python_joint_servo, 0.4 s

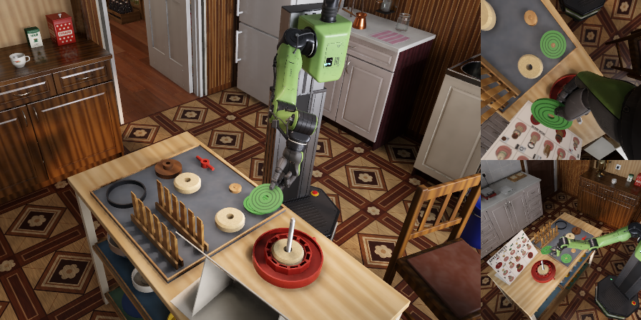R joints 54 26 65 -102 -142, 638 -498 235, 48 -75 -47, -25 39 -88, 0, tips 15 40 124, 23 56 125, 7 55 124, -10 43 55. Torso joints 730. Base. Camera 1542 -997 1093, -74 31 -59, 37 93 3
arm.servo_j([0.940, 0.462, 1.143, -1.780, -2.472])
arm.gripper.move(0.000)
arm.move_thumb(0.015, 0.040, 0.124)
arm.move_index(0.023, 0.056, 0.125)
arm.move_middle(0.007, 0.055, 0.124)
arm.move_ring(-0.010, 0.043, 0.055)
torso.move(0.730)
base.move(0.000, 0.000, 0.000)

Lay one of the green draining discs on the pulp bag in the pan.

arm.servo_j([0.938, 0.466, 1.146, -1.782, -2.472])
arm.move_thumb(0.017, 0.067, 0.111)
arm.move_index(0.021, 0.045, 0.120)
arm.move_middle(0.006, 0.044, 0.119)
base.move(0.043, 0.002, 0.081)
